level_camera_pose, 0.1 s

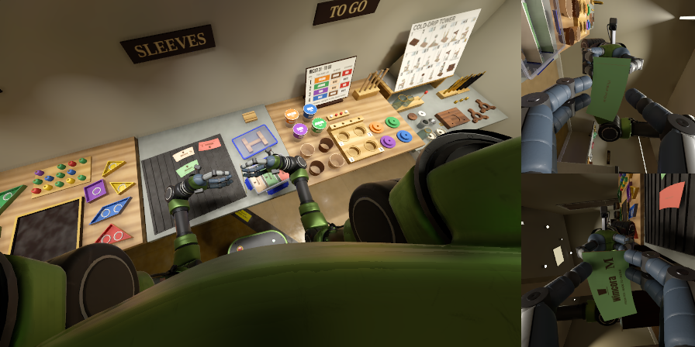R -62 645 310, -98 4 -21, 4 100 1, 37, tips 0 -27 145, 12 27 147, -12 27 147. L -131 645 278, 97 3 24, 3 -100 1, 39, tips 0 29 146, 12 -27 147, -12 -27 147. Base. Camera 866, 0 91 41, 100 0 0
R485661327402504479504600501037t500500500i500500500m500500500 L467661319597503524503400501039t500500500i500500500m500500500 B500500500

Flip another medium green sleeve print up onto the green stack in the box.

R492662333406533494531592522022t500508498i500494499m500493499 L453662314588532534530405510035t500498500i500503500m500502500
